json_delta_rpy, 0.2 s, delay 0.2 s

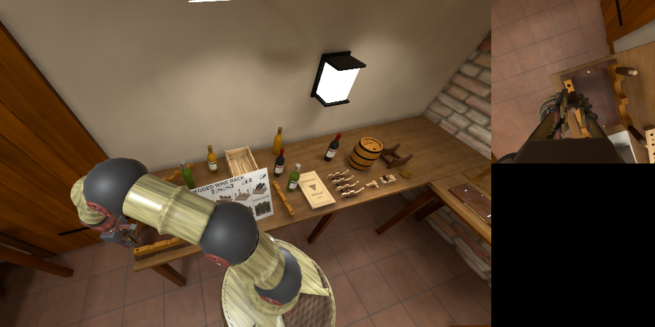R 609 245 978, 0 -1 -100, 67 -74 1, 20. Base. Camera 30 138 1867, 42 -50 -76, -76 -65 1

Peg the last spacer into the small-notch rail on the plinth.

{"arm": {"position": {"x": -0.5, "y": 0.7, "z": -9.2}, "grip": 0.00}}
